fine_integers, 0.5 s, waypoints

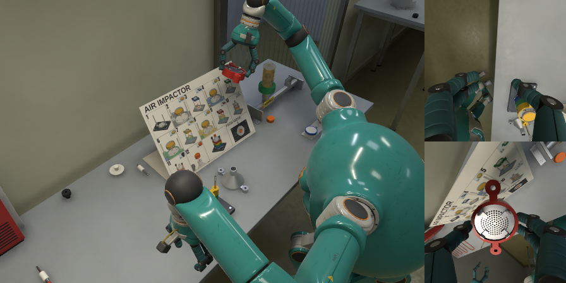R 438 -254 320, 21 28 -94, -92 -26 -28, 72, tips 0 -47 145, 12 43 146, -12 42 147. L 440 368 195, 0 -1 -100, 86 -50 0, 57, tips 0 38 145, 12 -36 146, -12 -37 147. Base. Camera 296 789 957, 15 -72 -68, -98 -21 0
43849,-25412,31970,-22527,16451,-82,7231,0,-4695,14548,1151,4287,14641,-1151,4205,14673,44021,36802,19454,27188,15616,-97,5739,0,3787,14532,1151,-3645,14641,-1152,-3679,14669,0,0,0

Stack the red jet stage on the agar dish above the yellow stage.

45187,-7447,27993,-20259,21990,1146,5772,0,-3221,14457,1152,3126,14548,-1152,2951,14576,44017,36779,19439,27180,15626,-92,5786,0,3810,14533,1152,-3681,14645,-1151,-3714,14672,6,3,2
